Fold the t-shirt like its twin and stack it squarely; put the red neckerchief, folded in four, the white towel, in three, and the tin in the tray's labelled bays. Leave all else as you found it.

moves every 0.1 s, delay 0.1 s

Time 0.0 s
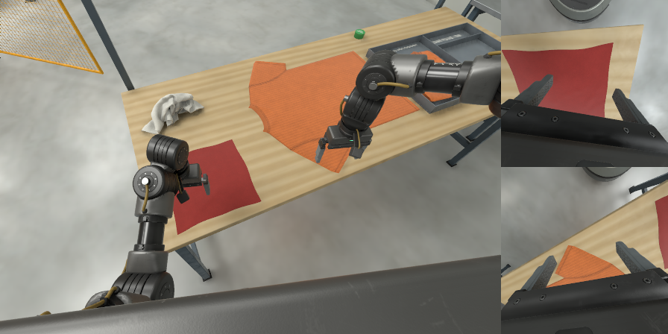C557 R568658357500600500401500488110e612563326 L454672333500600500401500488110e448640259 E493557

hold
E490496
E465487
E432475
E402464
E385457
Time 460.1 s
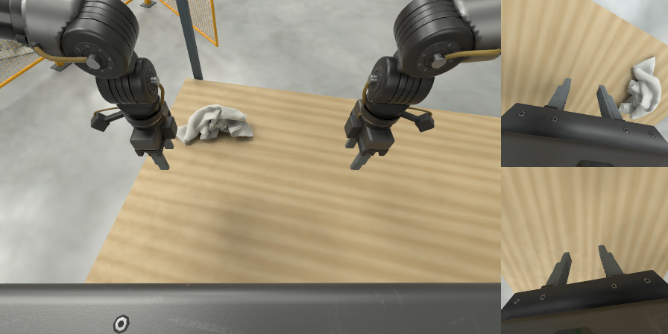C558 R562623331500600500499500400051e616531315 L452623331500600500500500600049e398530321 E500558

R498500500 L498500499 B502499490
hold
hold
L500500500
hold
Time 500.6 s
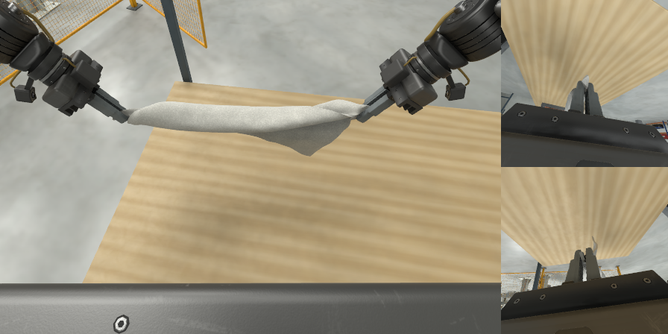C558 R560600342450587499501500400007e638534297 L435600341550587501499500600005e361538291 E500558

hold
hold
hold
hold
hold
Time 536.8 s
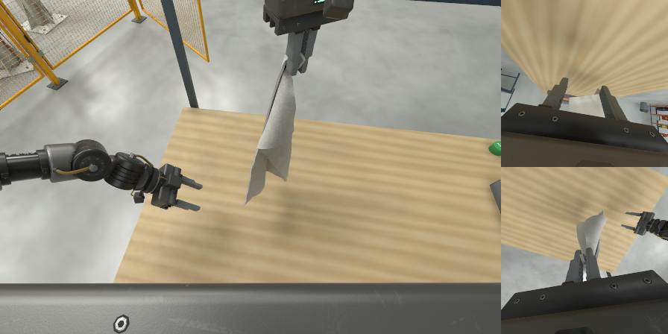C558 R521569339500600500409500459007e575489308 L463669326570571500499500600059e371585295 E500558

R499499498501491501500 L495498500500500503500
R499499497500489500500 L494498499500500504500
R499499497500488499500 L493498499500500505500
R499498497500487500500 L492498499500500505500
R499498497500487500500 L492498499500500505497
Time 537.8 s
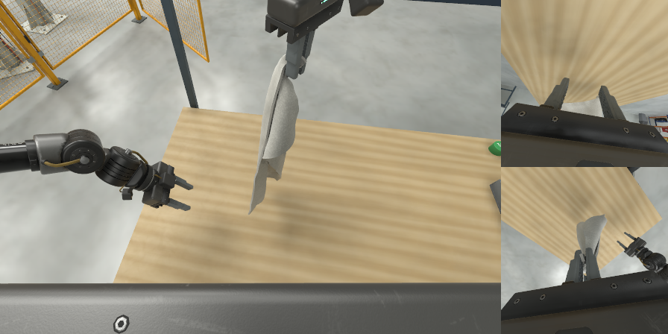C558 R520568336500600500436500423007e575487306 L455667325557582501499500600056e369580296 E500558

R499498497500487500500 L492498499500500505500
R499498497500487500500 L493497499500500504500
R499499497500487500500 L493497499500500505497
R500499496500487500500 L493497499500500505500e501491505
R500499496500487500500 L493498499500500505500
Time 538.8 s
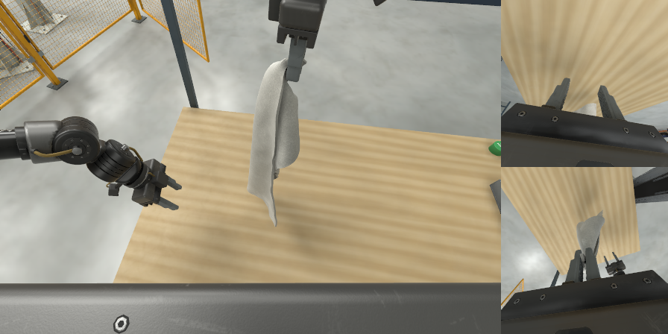C558 R519567333500600500476500403007e575484303 L448665324543590500499500600053e369573299 E500558

R500499497500487500500 L493498499500500505497
R499499497500487500500 L493498499500501505500
R499499497500487500500 L492497499500501505500
R499500497500487500500 L494498499500500504500
R498500496501487500500 L495499499500500504500
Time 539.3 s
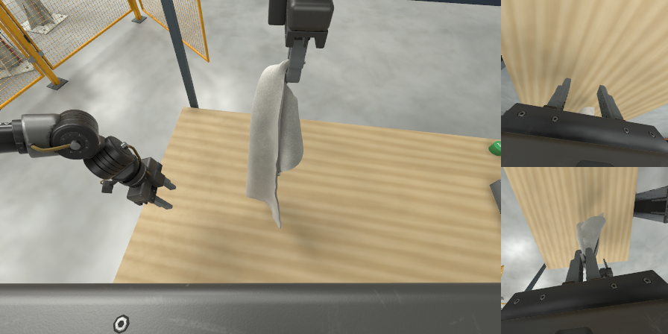C558 R518567331500600500500500400007e575483302 L444664323535594500499500600050e370571300 E500558

R498500496501487500500 L498499499500500504500
R497500496500487500500 L499499500500500504500
R498500496500487500500e498496497 L499500500500500504500
R498501496500487500500e498496496 L499501500500500504500
R497501496500487500500e498497497 L499500500500500504500
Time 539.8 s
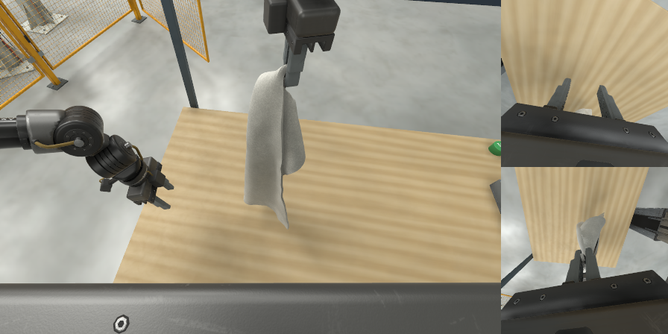C558 R517567329500600501526501403007e574481301 L443664323528596500499500600050e372570303 E500558

R497501496500487500500 L499500499500500504500
R497500496500487500500 L499500499500500504500
R497500496500487500500 L500500500500500504500
R497500496500487500500 L499500500500500504500
R498501496500487500500 L499500500500500504500
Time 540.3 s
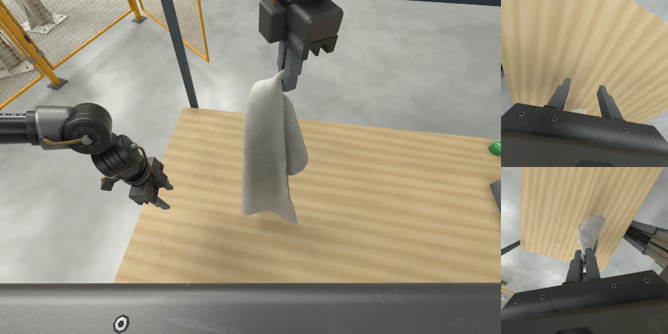C558 R515568327500600501546501411007e572481300 L442664323521598500499500600050e375569306 E500558

R498501496500487500500 L499500500500500504500
R497500496500487500500 L500500500500500504500
R497500496500487500500 L500500500500500504500
R497501496500487500500 L499500500500500504500
R497501496500487500500 L499500500500500504500
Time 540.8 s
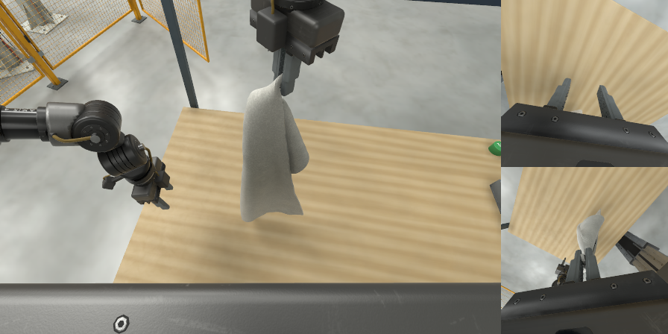C558 R514568326500600501566501425007e571480300 L442664323514599500499500600050e379568309 E500558

R497501495500487500500e498497496 L499500499500500504500
R497500495500487500500e498496496 L499500499500500504500
R498500496499488500500e498497497 L499500500500500504500
R498500496499487500495 L499500500500500504500
R498501497500487500500 L499500500500500504500
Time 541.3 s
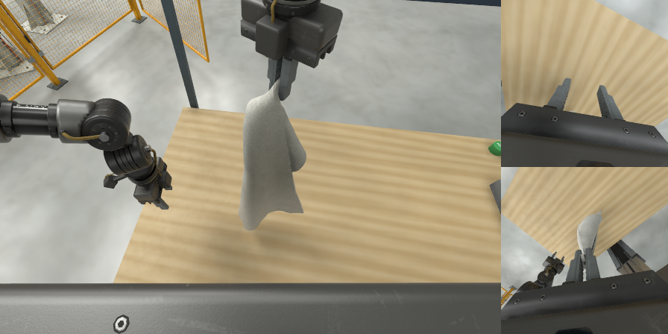C558 R513569323500600500583500444004e570479298 L441664323507600500499500600050e383568312 E500558

R497501497500487501500 L499500500500500504500
R497501496500487501500 L500500500500500504500
R498500496500489500500 L500500500500500503500
R498500496500490500500 L499499500500500503500
R498500497500492500500
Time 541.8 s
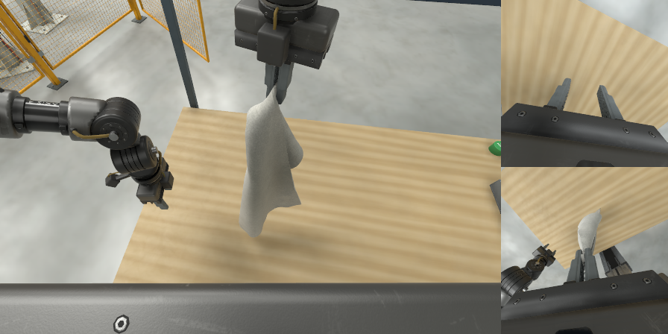C558 R511569321499600500593501462004e569478298 L441664323501600500499500600050e387567315 E500558

R499500498500494500500
L500500499500500501500
hold
R500500500 L500500500
hold
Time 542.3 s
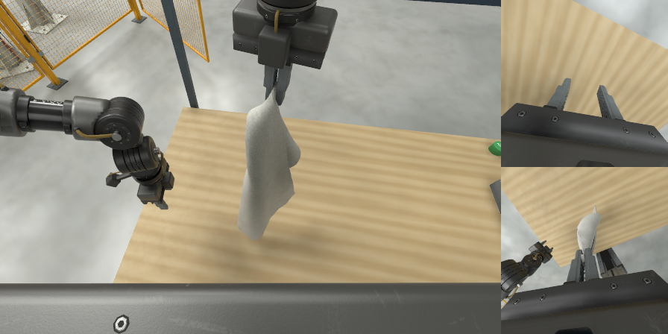C558 R511569321499600500594501465004e569478297 L441664323500600500499500600050e388567315 E500558

hold
hold
hold
R499500499
hold
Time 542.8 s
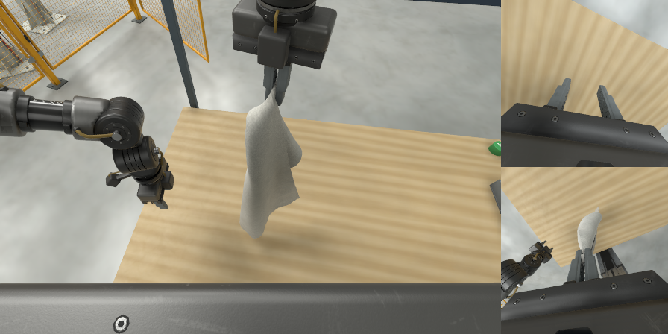C558 R511569321499600500594501465004e569478298 L441664323500600500499500600050e388567315 E500558

hold
hold
hold
hold
hold
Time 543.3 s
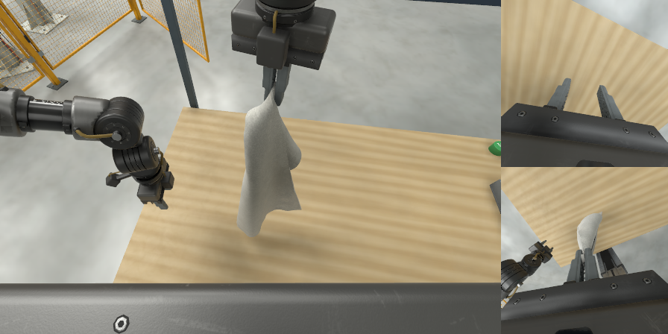C558 R511569321499600500594501465004e569478298 L441664323500600500499500600050e388567315 E500558

hold
hold
R500504501
R501509503501499500500
R501515505502499499500
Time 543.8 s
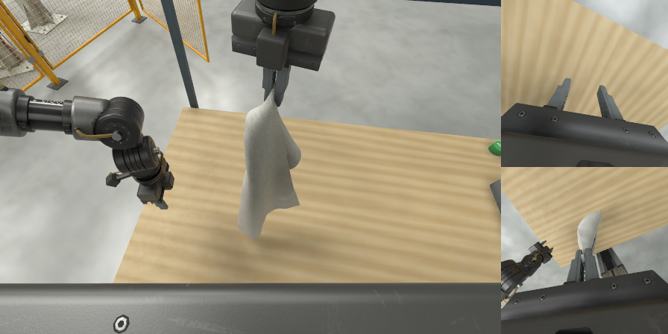C558 R511571322499600501594501466004e569479299 L441664323500600500499500600050e388567315 E500558

R501520507503500499500
R500525509503500500500
R500527511503499500500e494511512
R501528514504499500500e492512512
R502526517505500500500
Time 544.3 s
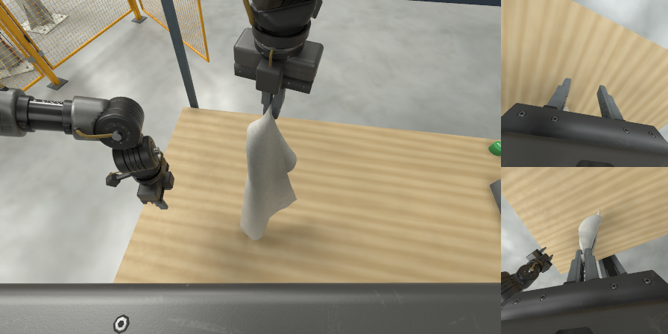C558 R511584327500600506594502466004e565485305 L441664323500600500499500600050e388567315 E500558

R502525520505500500500
R501524522505500500500
R501524522505499501500
R501523522505499501500
R502523521505500500500
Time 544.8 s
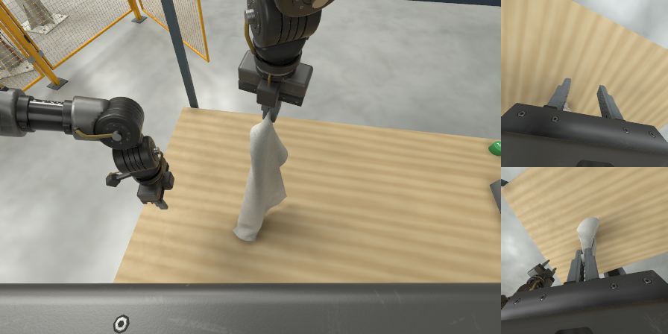C558 R512597338500599514594505467004e562494312 L441664323500600500499500600050e388567315 E500558

R501524522505500500500
R501523521505500500500e493516510
R502523522505500500500e493516510
R503523522505500500500e495517510
R503523522505500501500e501523513
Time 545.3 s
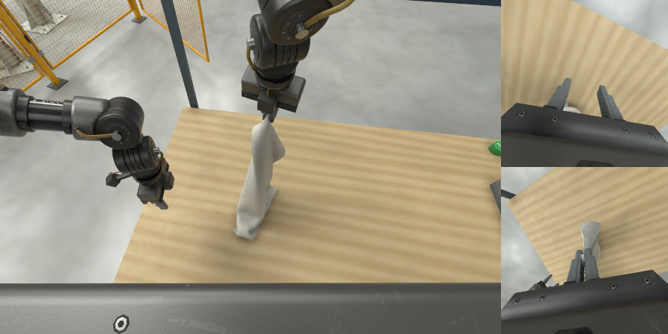C558 R512610350500598522594507467004e558503318 L441664323500600500499500600050e388567315 E500558

R504523523505500501500e506528515
R505522523506499500500e506527514
R506522523506500500500e506529514
R504522523506500500500e510534514
R504523522506500500500e510535513
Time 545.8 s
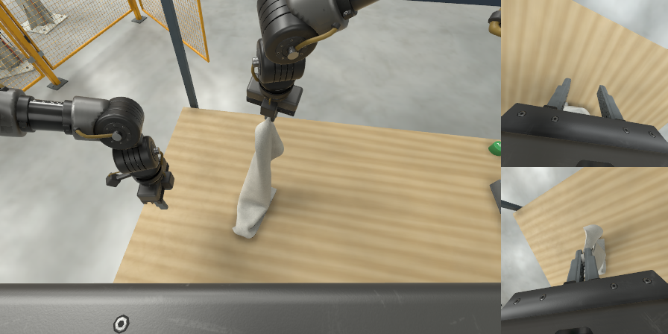C558 R515623363500595532594511468004e561518325 L441664323500600500499500600050e388567315 E500558

R504523522505500500500e506531510
R504522523505500501500e506529508
R504522523506500501500e506529507
R505522523506500501500
R505522522506500500500
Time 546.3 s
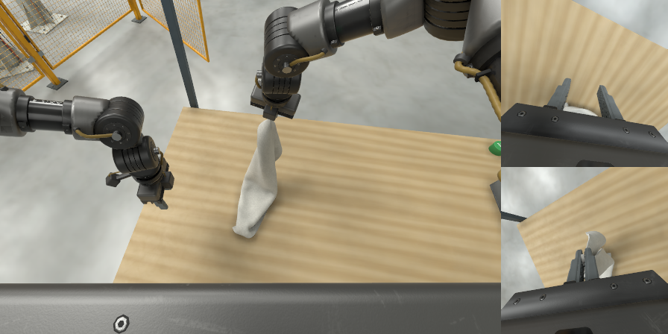C558 R517633374500592539594514469004e564534330 L441664323500600500499500600050e388567315 E500558

R504523522506500500500e502528504
R504522522506499500500e504531504
R505522522506500501500e503527503
R506522523506500501500e504526501
R506522522506500501500e504530501 Le500499500
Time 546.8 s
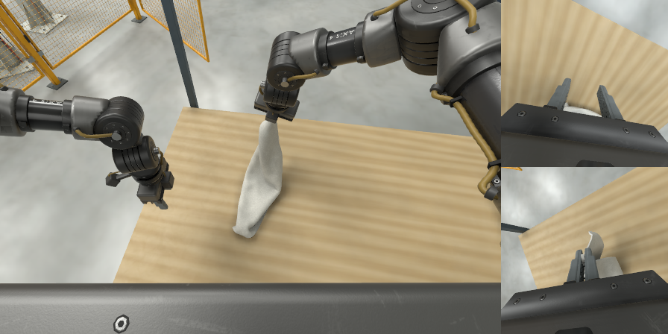C558 R520647387500587549594517470004e565548331 L441664323500600500499500600050e388567315 E500558

R505523521505500500500e503528500
R505523522506500500500
R505522523506499500500
R505522522506499501500e502528497
R505522521506500501500e500530496
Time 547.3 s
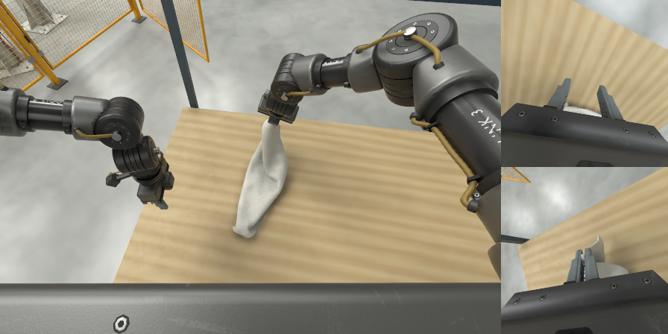C558 R523659398500583556594519472004e564562330 L441664323500600500499500600050e388567315 E500558

R505523521506500501500e496530495
R505521522506500500500e494530493
R504519519505500500500
R503516516504500501500
R502512512503499501500
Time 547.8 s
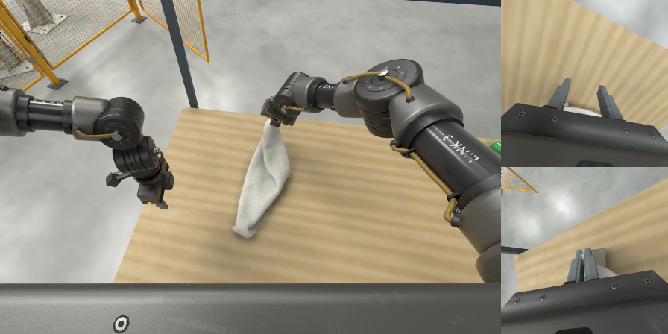C558 R525669408500578562594521473004e560577327 L441664323500600500499500600050e388567315 E500558

R501508509503499500500
R501504504
R500501501
hold
R500500500500500501500
hold
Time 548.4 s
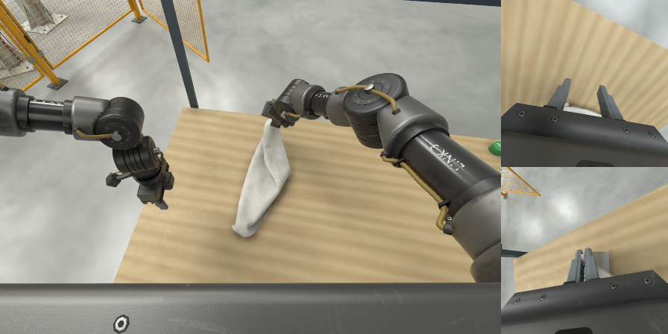C558 R525671410499577564594522475004e558580326 L441664323500600500499500600050e388567315 E500558

hold
hold
R501498498
R503497497
R505494496
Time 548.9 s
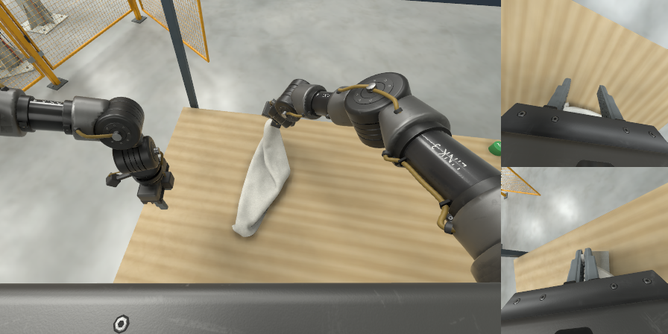C558 R526670409499577564594522475004e560580326 L441664323500600500499500600050e388567315 E500558

R506493495
R508491493
R510490491
R510489491
R509490491
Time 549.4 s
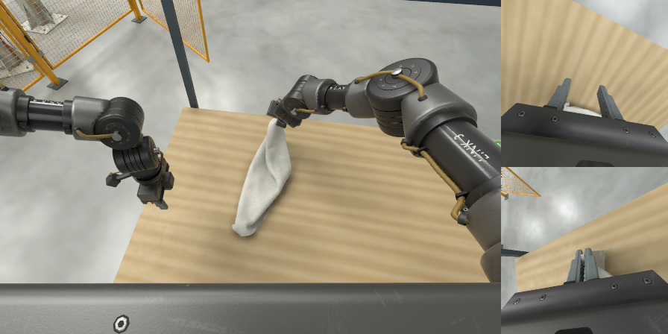C558 R530666406499577564594522475004e569573328 L441664323500600500499500600050e388567315 E500558

R510489491500501500500
R510489491
R509489491
R510489491
R508491492
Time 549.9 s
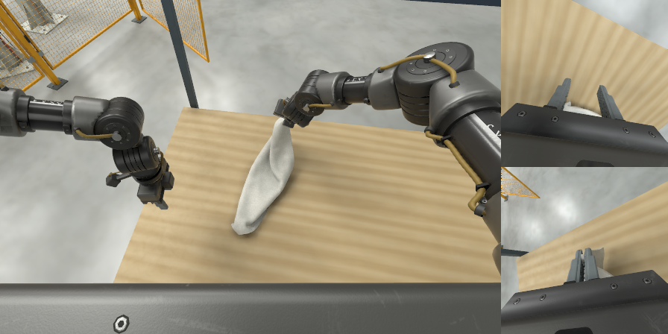C558 R535660401500577564594522474004e577568329 L441664323500600500499500600050e388567315 E500558

R507492494
R505494495
R504496496
R502498498
hold
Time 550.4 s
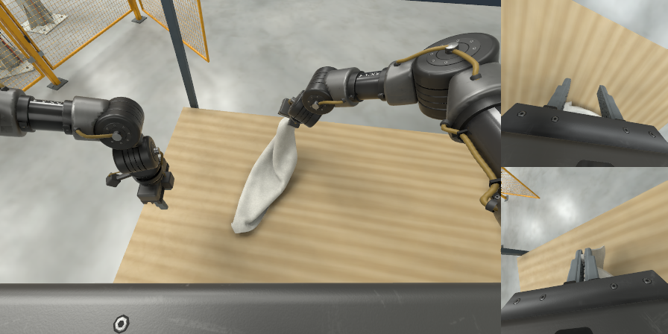C558 R538658399500577564594522474004e581565329 L441664323500600500499500600050e388567315 E500558

hold
hold
hold
hold
R500496498
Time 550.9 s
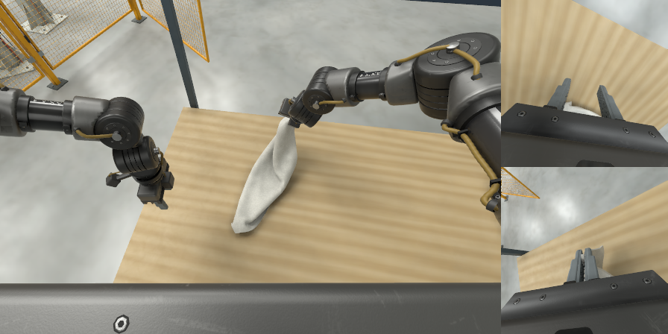C558 R538658399500577564594522474004e581565329 L441664323500600500499500600050e388567315 E500558

R500492495501499500500
R499486492502498499500
R499483489502497499500
R499479487502496498500
R498476485503496498500e509480500
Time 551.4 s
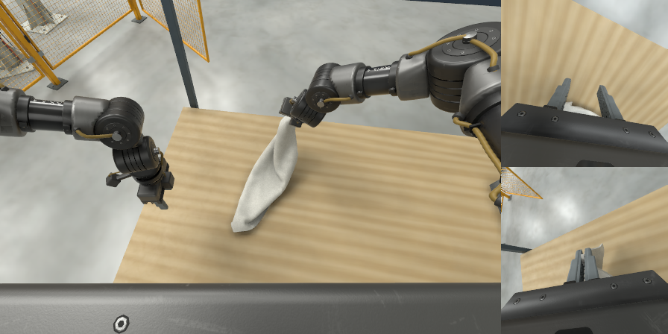C558 R537649393499574567596521479004e586559329 L441664323500600500499500600050e388567315 E500558

R498475484503496498500e509478501
R498474483503496498500
R498474484502495498500
R498474484503495498500
R499475484503496497500
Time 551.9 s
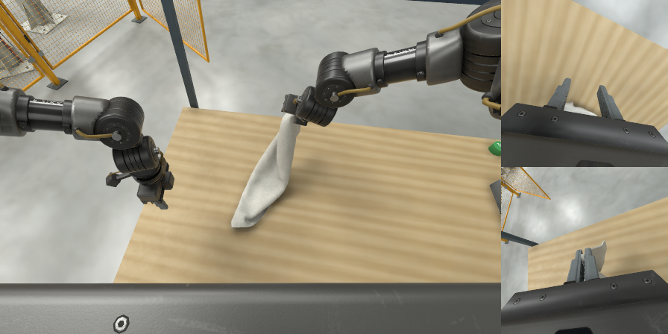C558 R536637386496571570597519487004e590549328 L441664323500600500499500600050e388567315 E500558

R499474484503496497500
R498474484502496498500
R498475484502496498500e501479498
R498475484503496497500e497477498
R497475485503495497500
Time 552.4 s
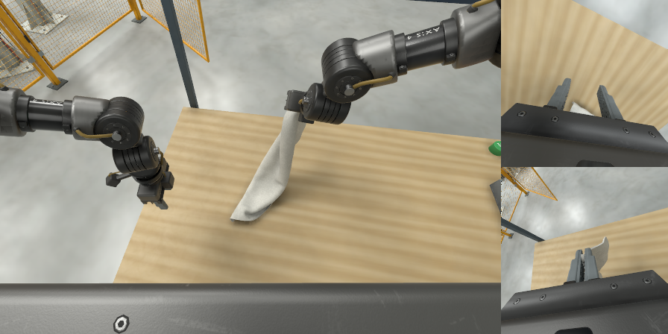C558 R535623377494568573599515495004e591538327 L441664323500600500499500600050e388567315 E500558

R496477486503493498500
R495479487503491498500
R495479488504490499500
R495479488504489499500
R494480488504489499500
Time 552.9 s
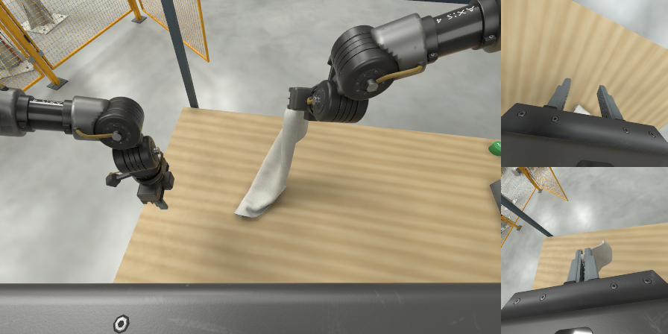C558 R533612370484564576599512511004e597531324 L441664323500600500499500600050e388567315 E500558

R493480488504489499500
R493480489504489499500
R494481488503489499500
R494480488504489499500
R493480488504489499500e516492490
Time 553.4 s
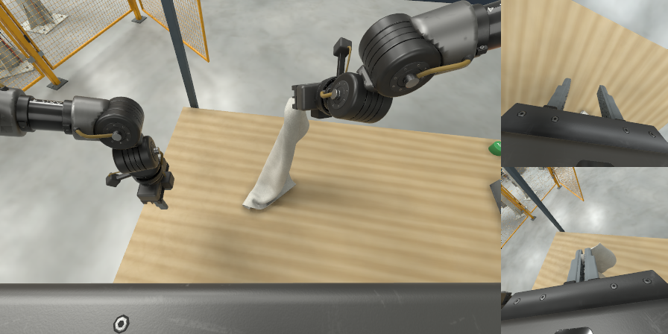C558 R530601364470558575594508532004e606528320 L441664323500600500499500600050e388567315 E500558

R494480488504489499500e516493490
R493480487503489499500e518495489
R493480487503489499500
R494480488504489499500
R494481488504489499500
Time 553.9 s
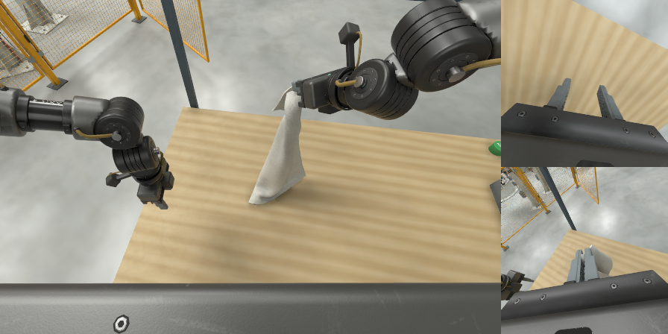C558 R527591358458555572588503548004e614525314 L441664323500600500499500600050e388567315 E500558

R494481488504489499500
R494484489503489500500
R495487491502489501500
R495490493501488501500
R496492494501488501500
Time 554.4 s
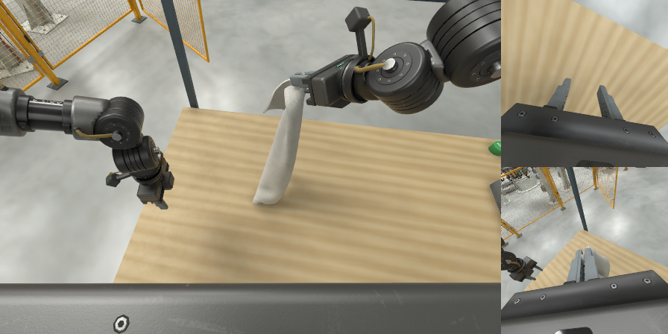C558 R524584353445552565577501564004e624527309 L441664323500600500499500600050e388567315 E500558

R496493494501488502500
R496493494501489502500
R496492494501489502500
R496492494500488501500
R496492494501488501500
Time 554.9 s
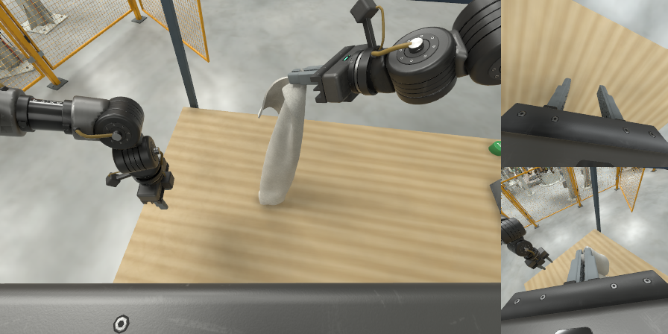C558 R521579350430550552560501580004e631532304 L441664323500600500499500600050e388567315 E500558

R496492494501488501500e508501493
R497493494500489502500
R497492493500489502500
R497493493501489502500
R497492494501488501500
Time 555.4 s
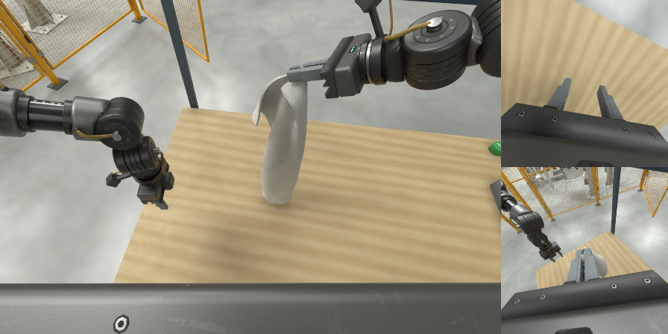C558 R520576347421547539545502589004e634534301 L441664323500600500499500600050e388567315 E500558

R496492494501488501500
R496492493501488501500
R497493493500488502500
R497492493500489502500
R497492493501489502500
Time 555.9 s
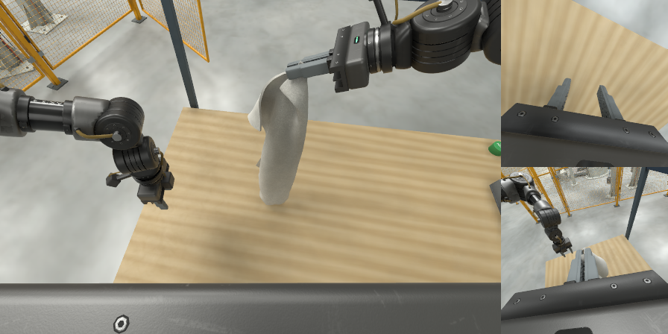C558 R518572343413545521524501597004e635535300 L441664323500600500499500600050e388567315 E500558

R497492493501488501500
R497493493501488501500
R497492494501489501500
R498493494500490501500
R498494495500492501500
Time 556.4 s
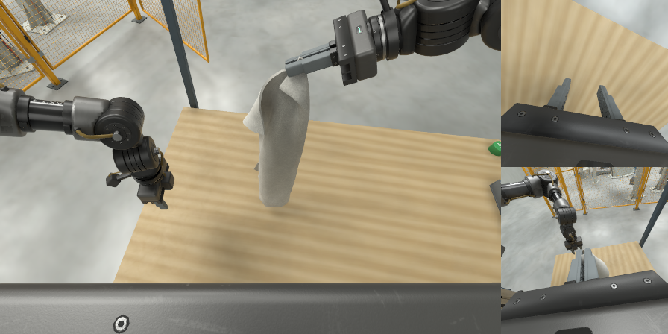C558 R517569340410543506506500600003e634534301 L441664323500600500499500600050e388567315 E500558

R499496496500494501500e496496502
R499497497500495501500
hold
hold
hold
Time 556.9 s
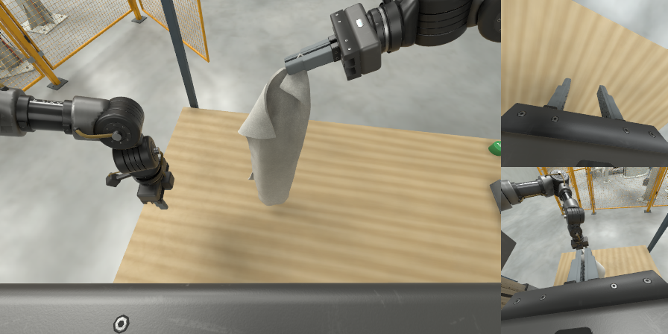C558 R517567339409542499500500600003e633533302 L441664323500600500499500600050e388567315 E500558

hold
hold
hold
hold
hold
